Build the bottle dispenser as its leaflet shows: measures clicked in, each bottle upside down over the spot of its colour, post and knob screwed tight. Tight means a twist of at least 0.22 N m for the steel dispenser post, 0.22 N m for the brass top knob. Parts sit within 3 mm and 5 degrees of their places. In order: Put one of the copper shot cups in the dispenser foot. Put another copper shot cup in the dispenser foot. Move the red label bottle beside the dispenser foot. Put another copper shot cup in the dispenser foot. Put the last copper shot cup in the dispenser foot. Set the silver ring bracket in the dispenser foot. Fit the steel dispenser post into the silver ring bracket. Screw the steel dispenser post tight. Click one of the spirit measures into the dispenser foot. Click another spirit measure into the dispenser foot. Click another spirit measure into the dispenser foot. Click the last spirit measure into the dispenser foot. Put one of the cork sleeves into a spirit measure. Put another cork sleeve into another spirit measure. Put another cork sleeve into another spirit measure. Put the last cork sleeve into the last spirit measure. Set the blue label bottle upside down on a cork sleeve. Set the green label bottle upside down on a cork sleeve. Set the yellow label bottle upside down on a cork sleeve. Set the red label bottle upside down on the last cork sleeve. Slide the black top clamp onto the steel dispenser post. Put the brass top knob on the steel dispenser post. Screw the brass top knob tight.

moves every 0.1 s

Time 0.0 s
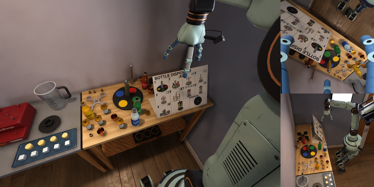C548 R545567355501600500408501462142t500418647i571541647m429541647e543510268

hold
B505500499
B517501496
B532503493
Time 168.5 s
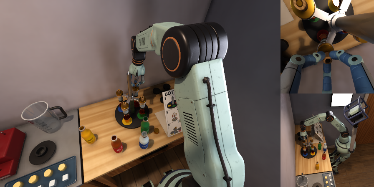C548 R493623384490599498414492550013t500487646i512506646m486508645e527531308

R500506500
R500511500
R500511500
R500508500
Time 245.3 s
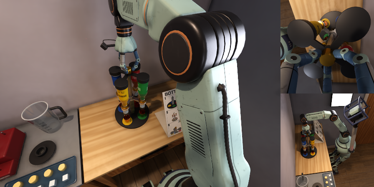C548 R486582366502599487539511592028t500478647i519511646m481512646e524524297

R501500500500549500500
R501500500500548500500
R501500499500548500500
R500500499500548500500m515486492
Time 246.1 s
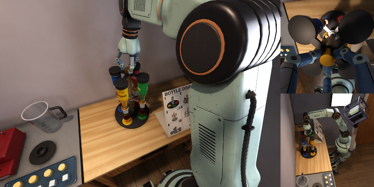C548 R486582366488599497596511473028t500478647i519511646m481511647e529519291

R500500499500547500500
R500500499500544500500
R500500499500528500500
R499500500500510500500
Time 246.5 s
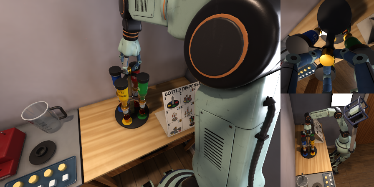C548 R486582366487599503570511429028t500478647i519511646m481511647e531517286

hold
hold
Rt500511496i489493495m512490494
R500500500500500499500t500504498i496498498m504496498
R499500500499498496500t500499500i501500500m499500500
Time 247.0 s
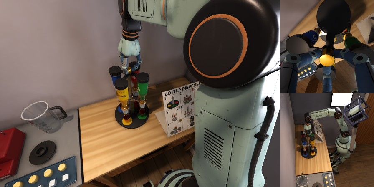C548 R486582366488599503570510429030t500477647i519511646m480511647e531517286

R499500500499496493500t500497500i503502500m497502500
R499500500499495492500t500495500i504502500m496503500
R499500500498494492500t500493500i507504500m493504500
R499500500499484495500i504502500m495503499
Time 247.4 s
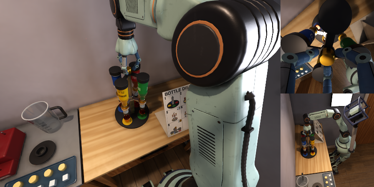C547 R486582366500600500577500437042t500471647i525515646m475515647e528519290

R500500500500473498500t500498499m498501499
R500500500500460500500
R500500500500450500500
R500500500500445500500
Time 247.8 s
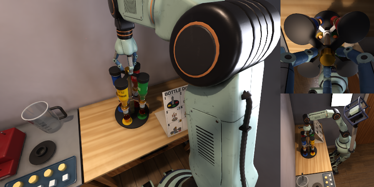C548 R486582366500600500600500496044t500470646i526515646m474515646e527520290

R500500500500443501500
R500500500500443501500
R501500500500444500500
R500500500500444500500
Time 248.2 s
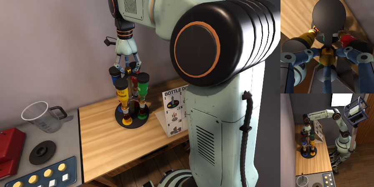C548 R486582366500600500569500572044t500470646i526515646m474515646e527520290

R500500500500444501500
R500500500500444501500
R500500500500444500500
R500500500500444500500
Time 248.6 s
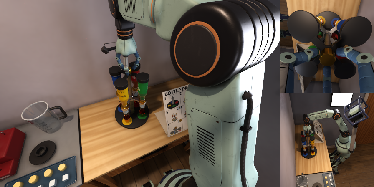C548 R486582366500600500492500600044t500470646i526515646m474515646e527520290

R500501500500444500500
R500500500500444500500
R500500500500444500500
R500500500500443501500
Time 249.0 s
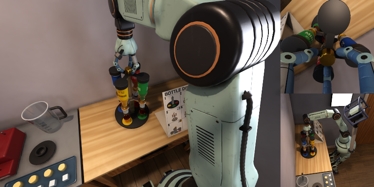C548 R486582366500600500420500560044t500470646i526515646m474515646e527520290

R500500500500444501500
R500500500500445500500
R500500500501445500500
R500500500500443500500
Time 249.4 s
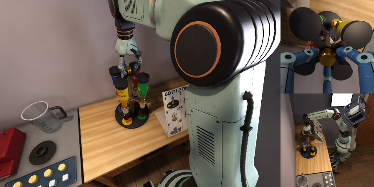C548 R486582366500600500402500481044t500470646i526515646m474515646e527519290

R500500500500444500500
R500500501500444500500
R500500500500443500500
R500500500500444501500
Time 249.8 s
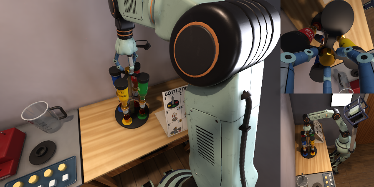C548 R486582366500600500450500414044t500470646i526515646m474515646e527520290

R500500500500444501500
R500500500501444500500
R500500500501448500500
R500500500500467500500
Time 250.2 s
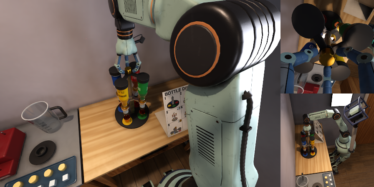C548 R486582366500600500524500403044t500470646i526515646m474515646e527520290

hold
hold
hold
Rt500509500i496498500m508495500
hold
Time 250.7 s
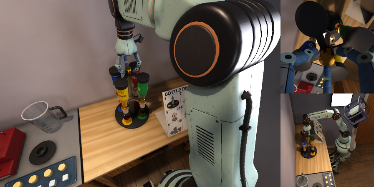C548 R486582366500600500529500404041t500472646i525515646m475514646e527520290

Rt500504500i496498500m503498500
Ri496498500
Rt500499500i496498500
Rt500504499i496498498m505497498
Rt500511496i489493494m514492494
Rt500514495i485491492m518490492
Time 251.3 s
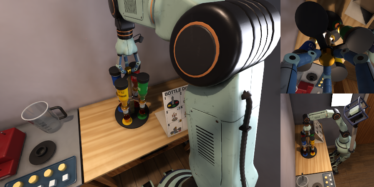C548 R486582366500600500528500404030t500477646i519511646m480512646e527520290

R500500500500512500500t500515494i483490491m519489491
R500500500500534500500t500516493i481489490m520488489
R500500500500550500500t500514493i481490490m518488490
R500500500500555500500t500515493
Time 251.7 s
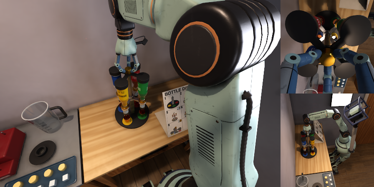C548 R486582366500600500485500401028t500478646i520511645m481512646e527520290

R500500500500556500500t500516492i479490489m520487488
R500500499500557500500t500517492i478489488m522486487
R500499499499556500500t500518491i477488487m522485486
R500499500499555500500
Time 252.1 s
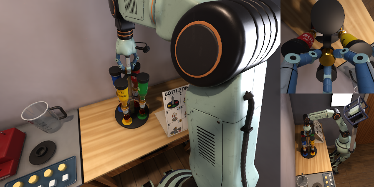C548 R486582366500600500416500445028t500478646i519511645m481512646e527519290

R500500500499556499500i478489487
R500500499500556499500
R500500500500555500500
R500499500500556500500
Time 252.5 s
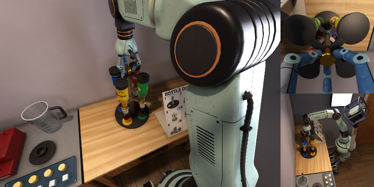C548 R486583366500600500403500525027t500479646i519511645m481511646e527520290

R500499500500556500500
R500500500500556500500
R500500500500556500500
R500500500499555500500
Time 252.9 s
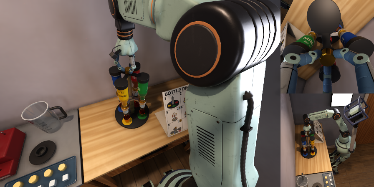C548 R486583366500600501454500589027t500479646i519511645m481511646e527519290

R500500500499555500500
R500500500500557500500
R500499500500557500500i478490488
R500499500500556500500
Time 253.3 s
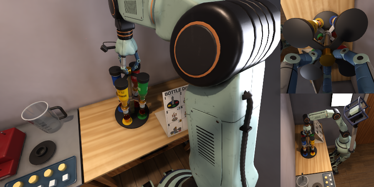C548 R486583366500600500535500594028t500479646i519511645m481511646e527520290

R500500500500556500500
R500500500500555500500
R500499500500555500500
R500499500500556500500
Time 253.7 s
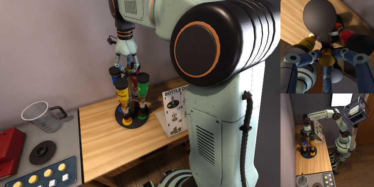C548 R486583366500600500593500537028t500479646i519511645m481511646e527520290

R500500500500556500500
R500500500500556500500
R500499500500556499500
R500499500499556499500
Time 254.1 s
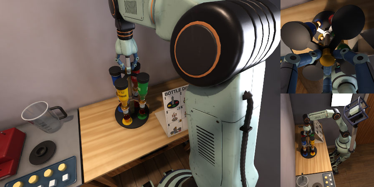C548 R486583366500600500589500455028t500479646i519511645m481511646e527520290

R500500500500543500500
R500500499500521500500
R500499499500506500500
hold
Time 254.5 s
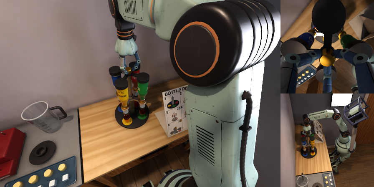C548 R486583366500600500565500424028t500479646i519511645m481511646e527520290

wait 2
Rt500514494i483492492m517489491
Rt500505498i494497498m506496497
Rt500499500i501500500m499500500
R500500500500498500500t500497500i502502500m497501500
R500500500500487500500t500495500i504503500m496502500
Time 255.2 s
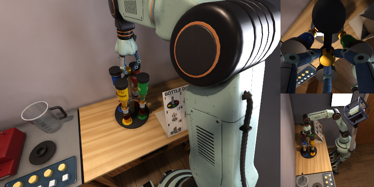C548 R486583366500600500566500425032t500476646i521512646m479512646e527520290

R500500500500474500500t500494500i505503500m495503500
R500500500500459500500
R500500500500448500500
R500500500500443501500
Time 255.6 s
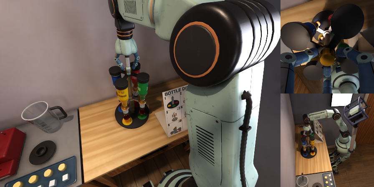C548 R486582366500600500596500472043t500470646i525515646m475515646e527520290

R500500500500442501500
R501500500500442500500i500500501
R500500500500443500500
R500500500500443501500
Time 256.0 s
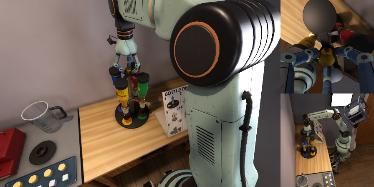C548 R486582366500600500583500555044t500470646i526515647m474515646e527520290

R500500500500442501500
R500500500500442500500
R500500500500443500500
R500500500500443501500
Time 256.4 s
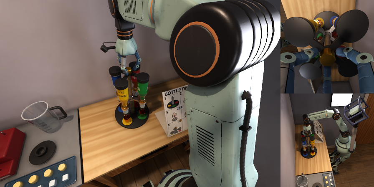C548 R486582366500600500512500599044t500470646i526515647m474515646e527520290

R500500500500442501500
R500500500501442500500
R500500500501443500500
R500500500500443500500
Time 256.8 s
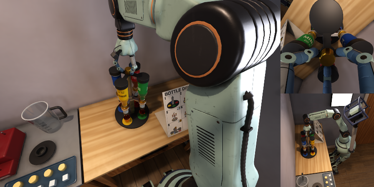C548 R486583366500600500432500573044t500470646i526515647m474515646e527519290

R500500500500442500500
R500500500500442500500
R500500500500443500500
R500500500500443500500
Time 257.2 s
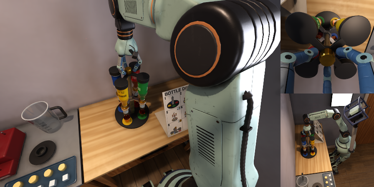C548 R486582366500600500400500496044t500470646i526515647m474515646e527520290

R500500500500442500500
R500500500500442500500
R500500500500442501500
R500500500500442501500
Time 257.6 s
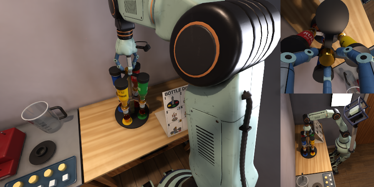C548 R486582366500600500439500421044t500470646i526515647m474515646e527520290

R500500500501442500500
R500500500501442500500
R500500500500446500500
R500500500500466500500
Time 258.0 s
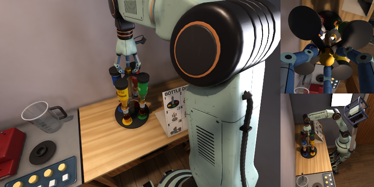C548 R486582366500600500519500402044t500470646i526515647m474515646e527520290

hold
hold
R500500500500500500500
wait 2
Rt500504501i495497500m503498501
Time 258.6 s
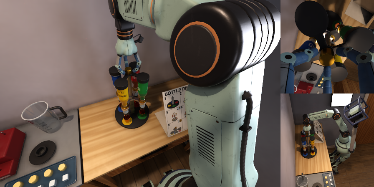C548 R486583366500600500529500404044t500470646i526515647m474515646e527520290

hold
Rt500504500i495497499m504498500
Rt500506500i496497500m505497500
Rt500502499i498499499m502499499
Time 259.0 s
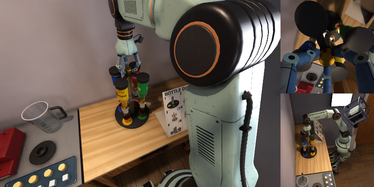C548 R486583366500600500529500404033t500475647i521512647m478513647e527520290

Rt500507497i491495496m509495496
Rt500512494i484491491m515491492
Rt500511496i486492493m513492494
R500499500500504500500t500514494i482489490m517490491
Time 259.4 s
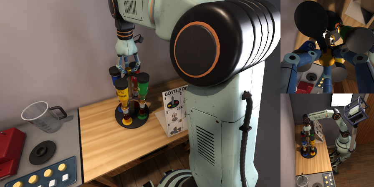C548 R486583366500600500528500404029t500478646i519511646m481511646e527520290

R500499500500523500500t500515494i481489490m518489491
R500499500500544500500
R500499500500554500500t500515493i479489489m518489490
R500499500500555500500t500517492i477488487m520487488
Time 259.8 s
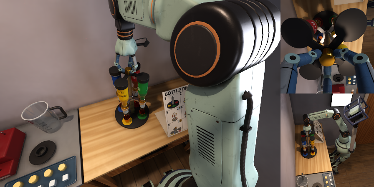C548 R486583366500600500464500407028t500478646i519510646m481512646e527520290

R500499500500556500500t500518491i476487486m522486487
R500499500500555500500t500519491i475487485m523486486
R500499500499555500500t500518491i476487486m522486487
R500499500499556500500
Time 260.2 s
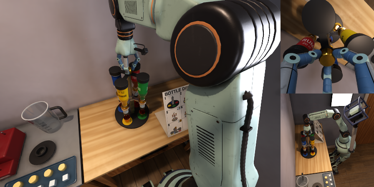C548 R486583366500600500407500463028t500478646i519510646m481511646e527519290

R500499500500556499500
R500499500500556499500
R500499500500556500500
R501499500500557500500
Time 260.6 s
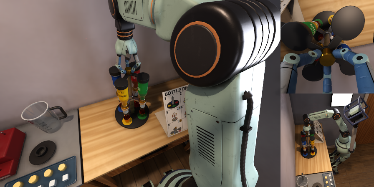C548 R486583366500600500411500545028t500478646i519510646m481511646e527520290

R500499500500557500500
R500499500499556500500
R501499500499555500500
R500499500500555500500
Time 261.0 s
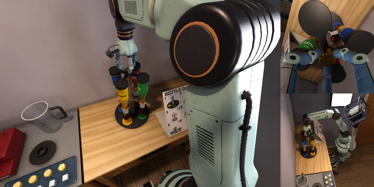C548 R486583366500600500473500596028t500478646i519510646m481511646e527520290

R500499499500555500500
R500499499500556500500
R500499500500556500500
R500499499500556500500i477488486m521487487
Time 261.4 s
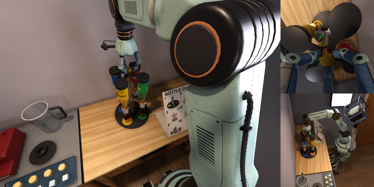C548 R486583366500600500554500584028t500478646i519510646m481511646e527520290

R500499499500555500500
R500499500499556500500
R500499500499557500500
R500499499500556500500
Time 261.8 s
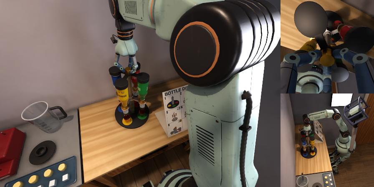C548 R486583366500600500599500516028t500478646i519511646m481511646e527520290

R500499499500555499500
R500499499500556499500
R500499500500556500500
R500499500500552500500
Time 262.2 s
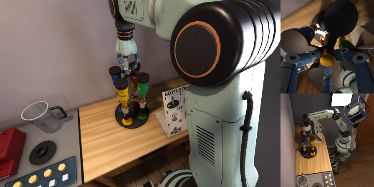C548 R486583366500600500579500438028t500478646i519510646m481511646e527520290

R500499500500532500500
R500499500500512500500
Rt500515493i479489488m519488489
Rt500512495i483492492m514491493
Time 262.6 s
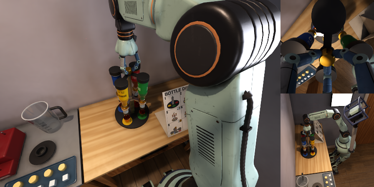C548 R486583366500600500565500424028t500478646i519511646m481511646e527520290

R500499500500500500500
hold
Rt500506497i491495496m508495496
Rt500500499i500499500m501500500
Rt500498500i502501500m498501500
Rt500496500i503502500m497502500
R500500500500493500500t500495500i505503500m496502500
